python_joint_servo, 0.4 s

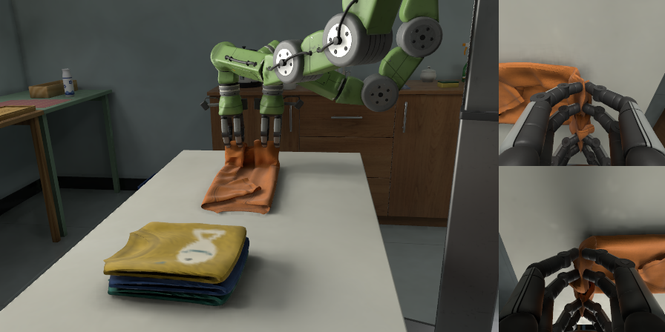R joints -17 -8 28 95 119 149 27, 439 -88 78, 4 2 -100, -33 94 0, 1, tips 19 -10 144, 18 7 143, -18 7 143, -18 -10 143. L joints -27 21 41 34 141 120 -84, 543 -52 77, -4 -2 -100, 34 -94 0, 0, tips 19 10 145, 18 -6 143, -18 -7 143, -18 8 144. Torso joints 715. Base. Camera -69 1048 413, 43 -85 -31, -89 -45 -3
right.servo_j([-0.297, -0.132, 0.492, 1.660, 2.082, 2.595, 0.471])
right.gripper.move(0.001)
right.move_thumb(0.019, -0.010, 0.144)
right.move_index(0.018, 0.007, 0.143)
right.move_middle(-0.018, 0.007, 0.143)
right.move_ring(-0.018, -0.010, 0.143)
left.servo_j([-0.478, 0.360, 0.718, 0.590, 2.463, 2.097, -1.462])
left.gripper.move(0.000)
left.move_thumb(0.019, 0.010, 0.145)
left.move_index(0.018, -0.006, 0.143)
left.move_middle(-0.018, -0.007, 0.143)
left.move_ring(-0.018, 0.008, 0.144)
torso.move(0.715)
base.move(0.000, 0.000, 0.000)

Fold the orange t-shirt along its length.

right.servo_j([-0.377, -0.165, 0.617, 1.621, 1.948, 2.748, 0.418])
right.gripper.move(0.000)
right.move_thumb(0.019, 0.012, 0.132)
right.move_index(0.018, -0.022, 0.125)
right.move_middle(-0.018, -0.022, 0.125)
right.move_ring(-0.018, 0.021, 0.124)
left.servo_j([-0.439, 0.230, 0.892, 0.628, 2.375, 2.239, -1.584])
left.move_thumb(0.019, -0.012, 0.132)
left.move_index(0.018, 0.023, 0.125)
left.move_middle(-0.018, 0.023, 0.124)
left.move_ring(-0.018, -0.023, 0.124)
